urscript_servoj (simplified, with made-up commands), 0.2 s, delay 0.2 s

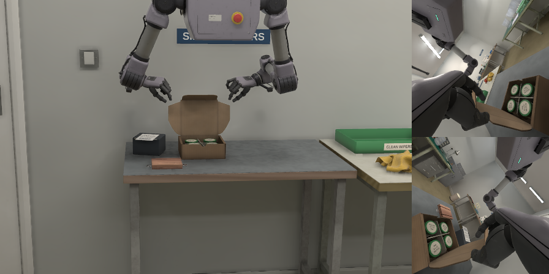R joints 2 14 103 87 -105 -106, 361 -124 256, 13 62 -78, -55 69 46, 13, tips 15 27 124, 22 66 125, 5 44 74, -11 40 66, -32 66 95. L joints 6 22 96 95 -108 -112, 370 189 255, 10 -62 -78, 60 66 -45, 13, tips 15 -27 125, 22 -66 126, 5 -44 74, -11 -40 66, -27 -38 59. Torso joints 753. Base. Camera -2296 384 671, 97 -14 -22, -14 -99 1
right: servoj([0.0395, 0.2385, 1.8064, 1.5199, -1.8338, -1.8539])
right: rq_move(220)
right: set_thumb([0.015, 0.027, 0.124])
right: set_index([0.022, 0.066, 0.125])
right: set_middle([0.005, 0.044, 0.074])
right: set_ring([-0.011, 0.040, 0.066])
right: set_little([-0.032, 0.066, 0.095])
left: servoj([0.1035, 0.3918, 1.6804, 1.6525, -1.8827, -1.9530])
left: rq_move(222)
left: set_thumb([0.015, -0.027, 0.125])
left: set_index([0.022, -0.066, 0.126])
left: set_middle([0.005, -0.044, 0.074])
left: set_ring([-0.011, -0.040, 0.066])
left: set_little([-0.027, -0.038, 0.059])
set_torso([0.753])
set_base([0.000, 0.000, 0.0000])

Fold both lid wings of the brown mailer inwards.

right: servoj([0.1436, 0.1347, 1.5985, 1.4097, -1.8772, -1.8827])
right: rq_move(219)
right: set_little([-0.034, 0.074, 0.100])
left: servoj([0.2145, 0.2646, 1.4657, 1.5164, -1.9466, -1.9791])
